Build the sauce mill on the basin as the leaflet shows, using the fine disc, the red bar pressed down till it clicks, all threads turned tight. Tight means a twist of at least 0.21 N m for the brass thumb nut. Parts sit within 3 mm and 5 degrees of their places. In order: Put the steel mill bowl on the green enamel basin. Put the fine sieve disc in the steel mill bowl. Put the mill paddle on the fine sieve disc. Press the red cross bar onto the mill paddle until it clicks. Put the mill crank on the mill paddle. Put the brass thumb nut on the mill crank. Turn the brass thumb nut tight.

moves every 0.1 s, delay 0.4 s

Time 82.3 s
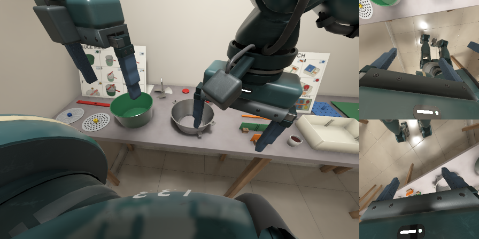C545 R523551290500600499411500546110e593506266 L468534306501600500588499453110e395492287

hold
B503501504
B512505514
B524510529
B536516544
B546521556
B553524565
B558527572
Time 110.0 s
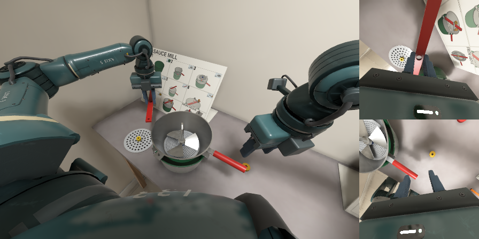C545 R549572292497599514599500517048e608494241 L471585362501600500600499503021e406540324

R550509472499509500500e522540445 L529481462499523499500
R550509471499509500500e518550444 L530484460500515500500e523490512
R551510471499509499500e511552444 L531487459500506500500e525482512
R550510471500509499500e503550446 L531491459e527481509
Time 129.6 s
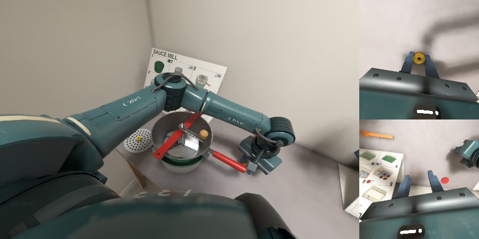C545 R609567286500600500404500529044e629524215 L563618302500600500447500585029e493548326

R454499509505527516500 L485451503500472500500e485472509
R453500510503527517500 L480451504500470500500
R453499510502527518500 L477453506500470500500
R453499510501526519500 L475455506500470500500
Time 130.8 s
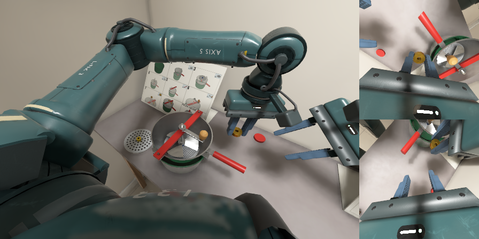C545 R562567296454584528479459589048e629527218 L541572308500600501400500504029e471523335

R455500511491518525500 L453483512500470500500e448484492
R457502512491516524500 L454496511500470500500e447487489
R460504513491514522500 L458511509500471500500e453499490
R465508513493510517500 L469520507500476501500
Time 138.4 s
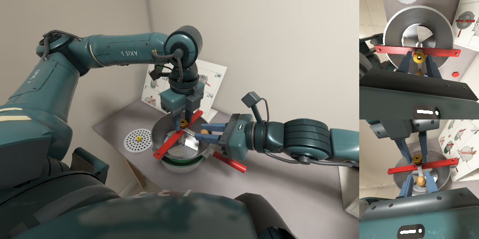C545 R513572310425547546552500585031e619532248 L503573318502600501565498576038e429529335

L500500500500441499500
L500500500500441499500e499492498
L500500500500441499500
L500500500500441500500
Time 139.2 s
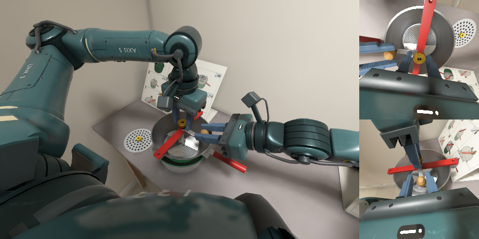C545 R513572310425547546552500585031e619532248 L503573318502600501417501555038e429524334

L500499500500441500500
L500500500500445500463
L500500500500465500500
L500500500500486500500
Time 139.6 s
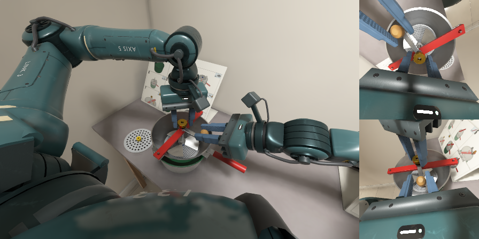C545 R513572310425547546552500585031e619532248 L503574318502600501403502475038e428522333

hold
hold
hold
hold
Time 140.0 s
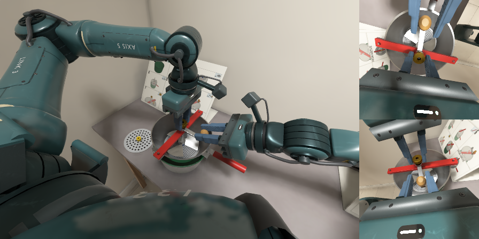C545 R513572310425547546552500585031e619532248 L503573318502600501444502417030e428519333

L500500500500500499500
L500500500500504499500
L500502500500524500500
L500504500500546501500
L500504500500559501500e500506502
L500504500500562501500e500507502
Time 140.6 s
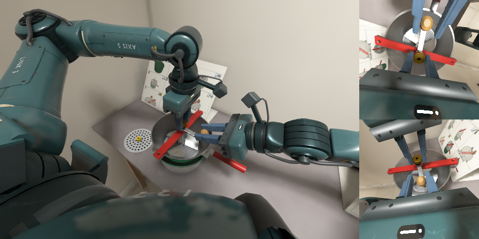C545 R513572310425547546552500585031e619532248 L503573318502600501446501416029e428519333

L500504500500562501500e500507502
L500504500500561501500e500508502
L501504500500561501500e501507502
L501504500500562501500e501507502
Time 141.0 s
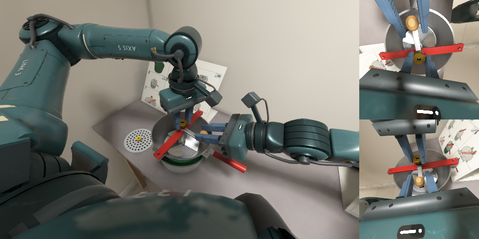C545 R513572310425547546552500585031e619532249 L503574318502600501410502456029e429521333

L501504500500562501500e501507502
L501504500500562501500e501507502
L501504500500562501500e501508502
L501504500500562500500e501507501
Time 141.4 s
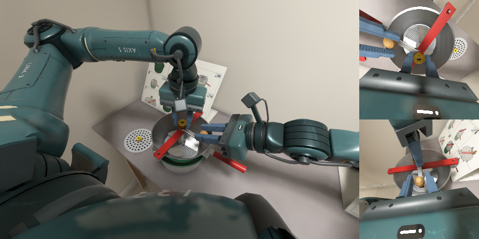C545 R514572310425547546552500585031e619532249 L503574318502600501405502530029e429524334

L501504500500562500500e501508501
L501504499500562501500e502508502
L501504499500562501500e501508502
L501504499500562500500e500507501
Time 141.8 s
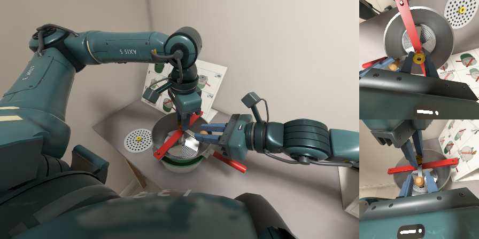C545 R514572310425547546552500585031e619532249 L503574318502600501473500596029e429526334

L501504499500562500500e500507501
L501504499500562501500e503505501
L501505499500562501500e502506501
L501505499499562501500e501506501
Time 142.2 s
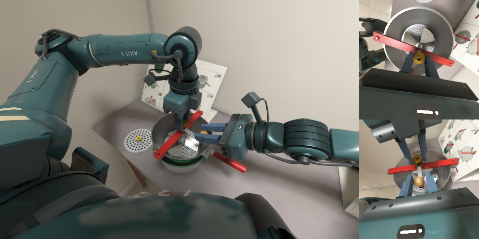C545 R513572310425547546552500585031e619532248 L503574318502600501557498582029e429529335

L501505499499562501500
L501505499500562501500
L500505499500561501500
L500505499499561501500
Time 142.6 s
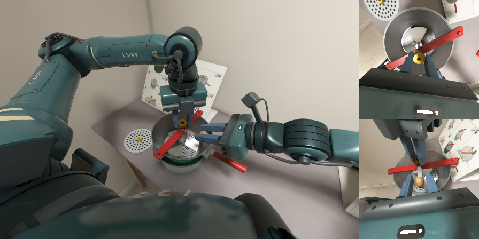C545 R514572310425547546552500585031e619532249 L503573318502600501600498509029e430530335

L500505499499562501500e501504500
L500505499500558501500
L500505499500538501500
hold
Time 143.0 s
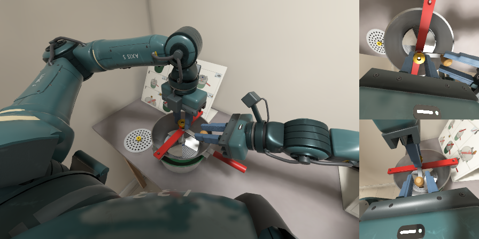C545 R513572310425547546552500585031e619531249 L503573318502600501571499429029e430533335

hold
hold
L500502499500501500510
L500500499500499500508
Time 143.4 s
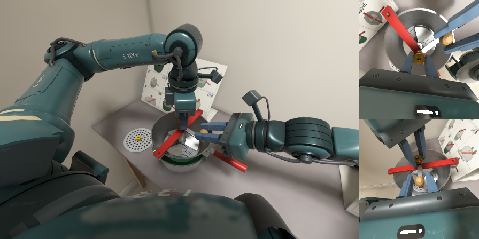C545 R513571310425547546552500585031e619531248 L503573318502600501504501400029e431533336

L500499500500489500500
L500499500500477500500
L500500500500461500500
L500500500500448500500
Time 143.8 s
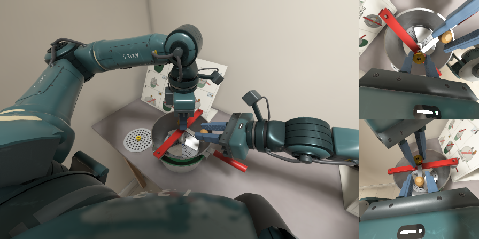C545 R513571310425547546552500585031e619531248 L503573318502600501501501400034e431533336

L500500500500442499500e499493499
L500500500500441499500
L500500500500441499500
L500500500500441499500
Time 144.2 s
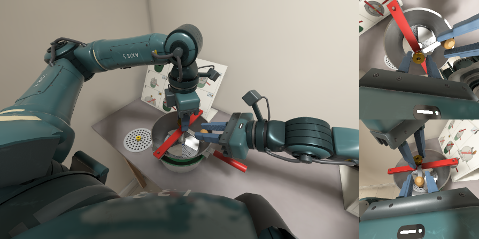C545 R513571310425547546552500585031e619531248 L503573318502600501532500405037e431533336

L500500500500441499500e498494499
L499500500499441499500
L500500500499441499500
L500500500500441500500
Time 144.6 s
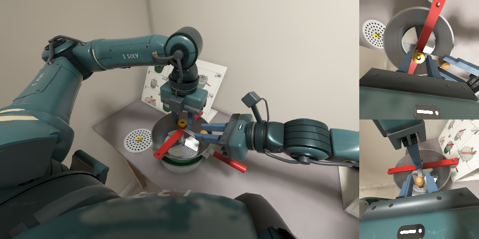C545 R513572310425547546552500585031e619531248 L503574318502600501592499461037e430531335

L500500500500441500500e499493499
L500500500500441499500
L500500500500441499500
L500500500500441499500e499492498
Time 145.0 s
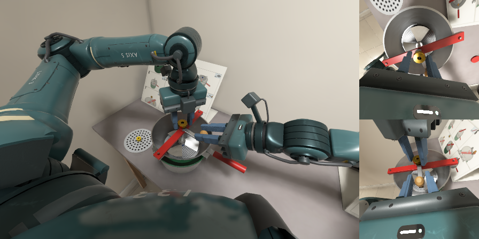C545 R513572310425547546552500585031e619532249 L503574318502600500590498543037e429530335

L500500500500441500500
L500500500500441500500
L500500500500441499500
L500500501500441499500
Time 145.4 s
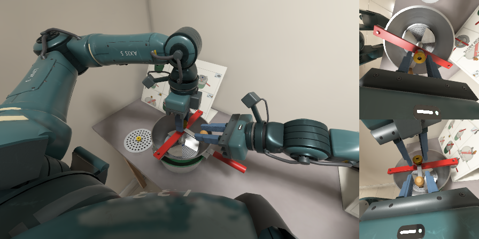C545 R513572310425547546552500585031e619532249 L503574318502600501538499592037e429528335

L500500500500441499500e499492498
L500500500500441500500
L500500500500441500500
L500500500500441499500
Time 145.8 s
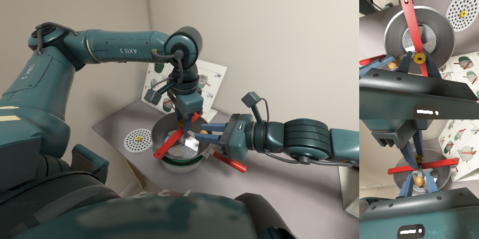C545 R513572310425547546552500585031e619531248 L503574318502600501447500585037e429525334

L500500500500441499500e498493498
L500500500500441499500
L500500500499441499500
L500500500499445499463
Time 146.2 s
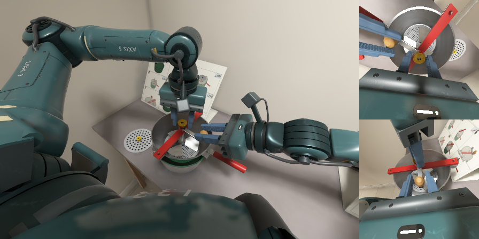C545 R513572310425547546552500585031e619532249 L503574318501600501401501516037e429522333

L500500500500464500500
hold
L500500500500498500500
hold
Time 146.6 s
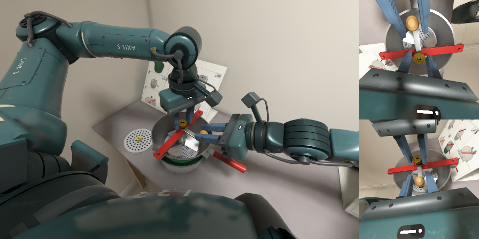C545 R513572310425547546552500585031e619532248 L503574318502600501422502437037e428520333

hold
hold
hold
L500500500500504500500e500497499
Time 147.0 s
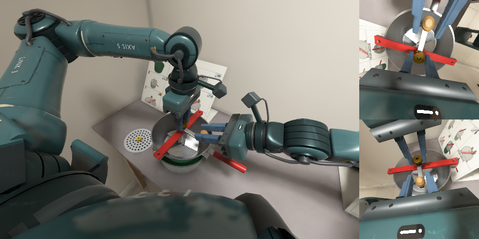C545 R513572310425547546552500585031e619532248 L503574318502600501446502416029e428519332

L500502500500524500500e501501500
L500503500500547501500
L500504500500559501500
L500504500500561501500e501507502
L500504500500561500500e500506501
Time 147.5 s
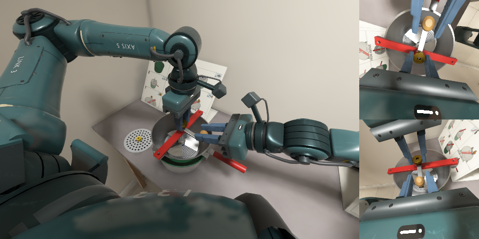C545 R513572310425547546552500585031e619532248 L503574318502600501442502419029e428519332

L500504500500562500500e500506501
L500504500500562500500
L501504500500562500500
L501504500500562500500
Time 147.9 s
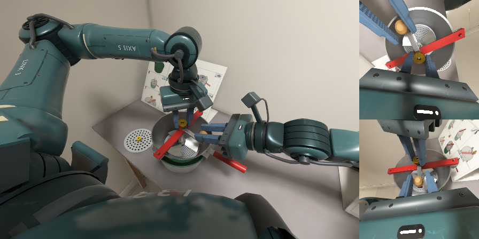C545 R513572310425547546552500585031e619532249 L503574318502600500401502487029e429521333

L501504500500562500500
L501504500500562500500e500506501
L501504500500562500500e500506501
L501504500500562500500e500506501
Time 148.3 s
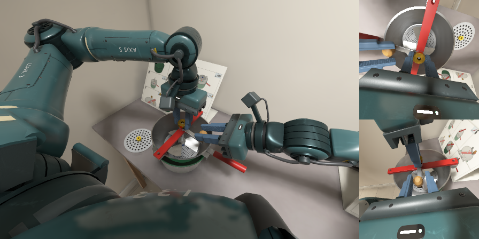C545 R513572310425547546552500585031e619532249 L503574318502600500427501568029e429523334

L501504499500562500500e501506501
L501504499500562500500
L501504499500562500500
L501504499500562501500
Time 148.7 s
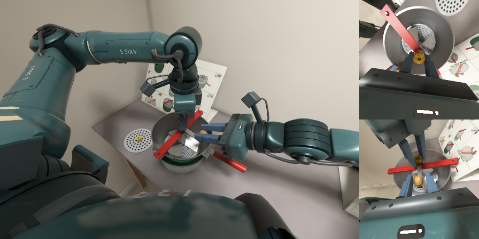C545 R514572310425547546552500585031e619531249 L503574318502600501505499600029e429526334

L501504499500562501500
L501504499500562500500e500504500
L501504499500562500500
L501504499500562501500
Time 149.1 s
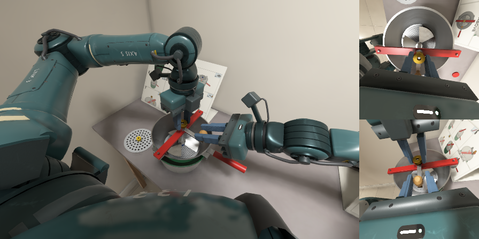C545 R513572310425547546552500585031e619532248 L503574318502600501580498560029e429528335

L501504499499562501500
L501504499499562501500
L500504499500562501500e500506501
L500504499500562501500e499505501
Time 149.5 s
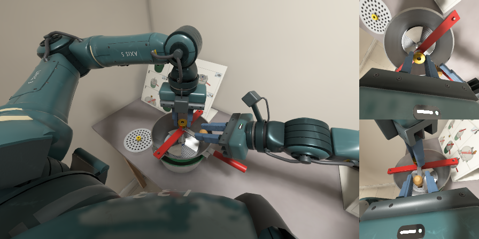C545 R514572310425547546552500585031e619531248 L503573318502600501597498477029e430529335

L500504499500558501500e500505501
L500504499500538501500e500505501
Le501501500
hold
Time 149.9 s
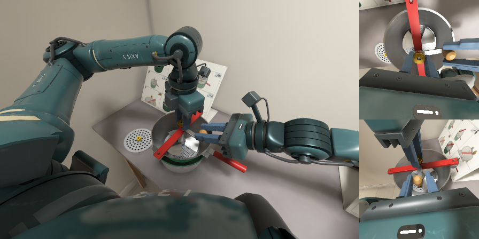C545 R513572310425547546552500585031e619531248 L503574318502600501544500410029e430533335

hold
L500502499499500500510
L500500499499499500508
L500500499500489500500
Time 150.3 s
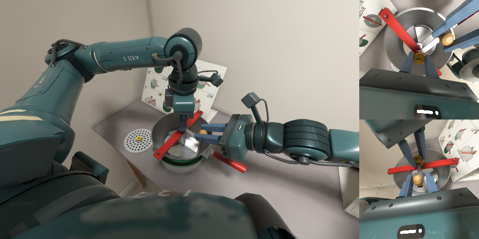C545 R514572310425547546552500585031e619531249 L503574318502600501502501400029e430533336

L500499500500477500500
L500500500500461500500
L500500500500449500500
L500500500500442499500
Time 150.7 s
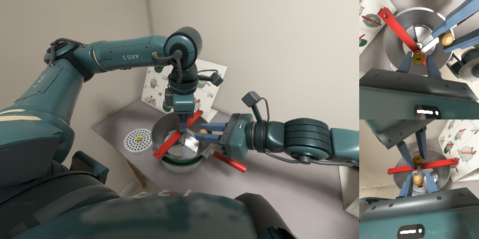C545 R513572310425547546552500585031e619531248 L503574318502600500503500400037e430533335

L500500500500441499500e497494499
L500500500500441499500
L500500500500441500500
L500500500500441500500e500493499
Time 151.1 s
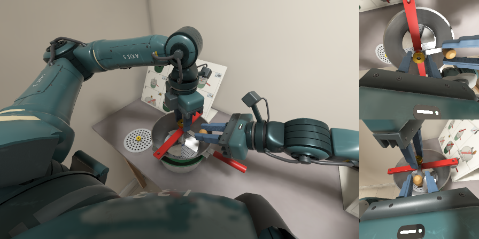C545 R513572310425547546552500585031e619531248 L503573318502600501559500419037e430532335

L500500500500441499500
L500500500500441499500
L500500500500441499500
L500500501500441499500e499492498
